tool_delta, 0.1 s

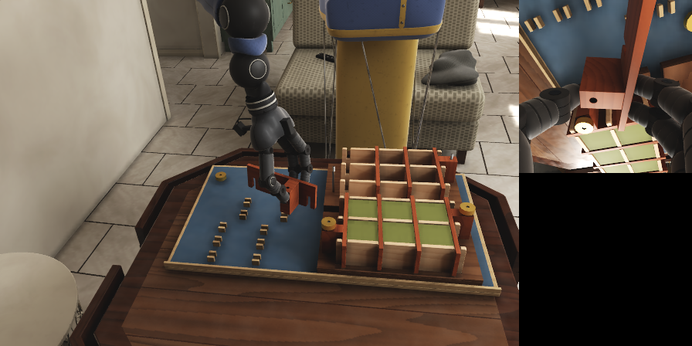R 17 588 802, 24 96 -14, 53 -1 85, 44, tips 0 -33 176, 15 33 178, -15 33 178. Camera 1493, -5 57 82, 100 8 0

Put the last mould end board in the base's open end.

R488537490509503532485t500525492i500482495m500482495
